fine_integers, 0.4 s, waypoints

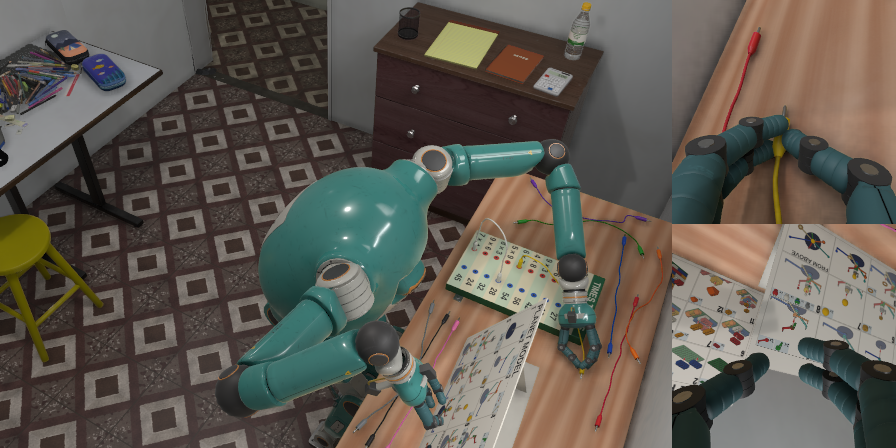R 368 -398 1080, 46 21 -86, -49 87 -5, 22, tips 0 -20 145, 12 19 147, -12 19 147. L 599 60 776, 43 -66 -61, -88 -16 -44, 0, tips 0 7 143, 12 -5 146, -12 -13 147. Base. Camera 491 -1016 2193, -33 61 -72, 88 48 0
36756,-39819,107998,-6827,25291,1144,2197,0,-2009,14548,1151,1898,14696,-1152,1898,14696,59908,5983,77608,18678,-19133,12786,0,0,709,14334,1152,-499,14555,-1151,-1302,14743,0,0,0

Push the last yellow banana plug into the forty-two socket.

36860,-39789,108011,-6827,25301,1144,2193,0,-1985,14594,1151,1870,14707,-1152,1871,14707,60014,6287,76894,18821,-19157,12728,0,0,-544,13729,1151,427,14167,-1152,399,14119,1,3,1
